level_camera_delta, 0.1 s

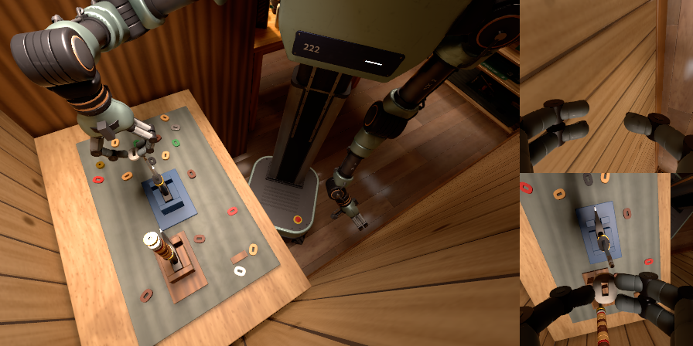R -237 480 303, 12 99 -3, 92 -10 38, 18, tips 0 -20 129, 12 16 131, -12 16 131. L 519 993 330, 64 69 -34, -14 54 83, 33, tips 0 26 130, 12 -24 131, -12 -24 131. Base. Camera 1547, 8 87 49, 100 -9 0

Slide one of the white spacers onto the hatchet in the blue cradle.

R514505500498484500485t500506497i500496498m500495498 L500500500500500500499t500500500i500500500m500500500 B500500500
